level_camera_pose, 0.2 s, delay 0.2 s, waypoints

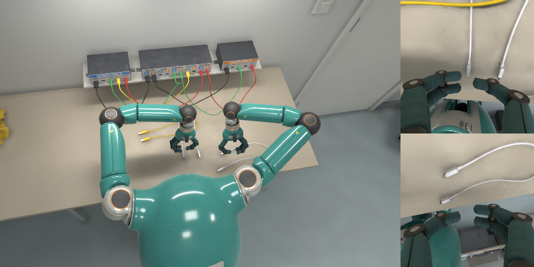R 276 1250 538, 19 89 -42, 98 -14 15, 21, tips 0 -20 129, 12 18 131, -12 18 131. L 49 1294 562, -2 96 -27, 99 6 15, 18, tips 0 18 130, 12 -17 131, -12 -17 131. Base. Camera 1347, 9 89 45, 100 -10 0
R569813385519589458598486515021t500500500i500500500m500500500 L512823390498596473599506515018t500500500i500500500m500500500 B500500500

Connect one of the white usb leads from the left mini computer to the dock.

Ri500501500m500500501 L512836390498596473599506515018
